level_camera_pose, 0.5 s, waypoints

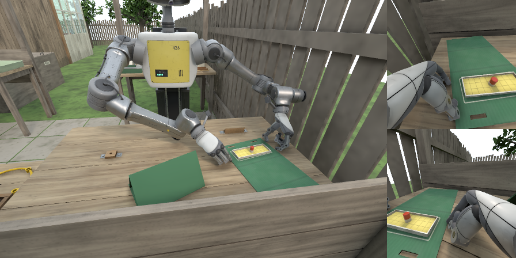R 144 460 553, 65 76 -2, 24 -23 -94, 0, tips 22 48 87, 19 52 134, 7 47 80, -11 44 71. L 351 462 654, -45 89 -11, -52 -16 84, 25, tips 15 -22 122, 17 -81 124, 7 -47 80, -11 -44 71. Base. Camera 471, 0 50 86, 100 -1 0
R536615388565576498524477406000t500500500i500500500m500500500r500500500 L588616414455589489448484584025t500500500i500500500m500500500r500500500 B500500500

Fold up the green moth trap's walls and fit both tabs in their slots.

R539616390563576513545478413000 L583617425458589481432483571024i500502501
